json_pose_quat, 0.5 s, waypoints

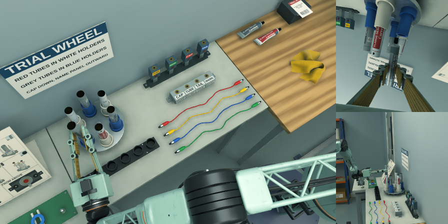R 689 819 1119, 97 -24 10, 25 96 -12, 29. Base. Camera 263 751 2099, 31 -24 -92, -53 -85 4
{"arm": {"position": [0.689, 0.819, 1.119], "rotation": [0.728, 0.040, 0.671, -0.134], "gripper": 0.029}, "base": [0.000, 0.000, 0.000]}

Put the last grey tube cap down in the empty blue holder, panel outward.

{"arm": {"position": [0.718, 0.817, 1.111], "rotation": [0.739, 0.063, 0.667, -0.069], "gripper": 0.028}}
